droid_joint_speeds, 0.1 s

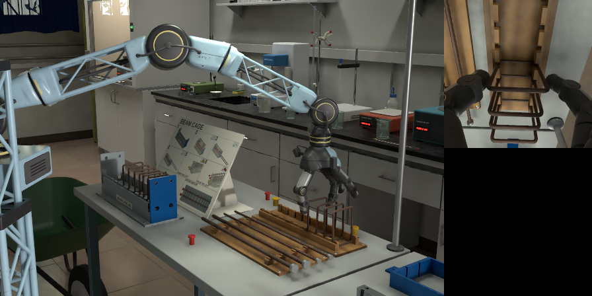R joints 67 67 -9 52 10 62 -29, 351 -853 95, 1 0 -100, 68 -73 0, 76, tips 0 -50 176, 30 125 157, 0 49 179, -30 125 157. Torso joints 608. Base. Camera -1214 -828 621, 96 16 -23, 16 -99 0

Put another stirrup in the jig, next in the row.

[0.00, -0.07, 0.00, 0.03, -0.01, 0.05, 0.00, 0.60, 0.000, 0.010, -0.004, 0.000, -0.030, 0.025, 0.000, -0.017, -0.004, 0.000, -0.030, 0.025, 0.001, 0.000, 0.000, 0.00]
